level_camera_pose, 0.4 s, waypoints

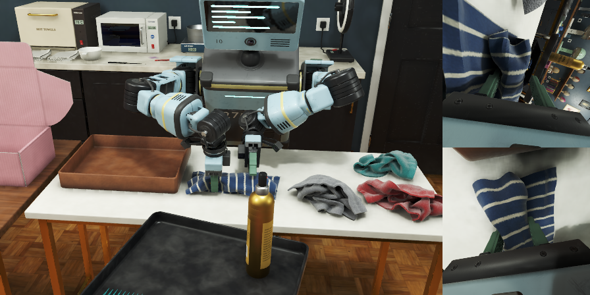R -14 654 1141, 2 97 23, 5 -23 97, 44. L 97 634 1132, -4 48 -88, -2 -88 -48, 57. Base. Camera 1477, 0 43 90, 100 -1 0
R497663535502597523505477597044 L524658533496548412498412452057 B500500500

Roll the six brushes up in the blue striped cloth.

R496664535502597523504477597042 L524657536496554416498416446068
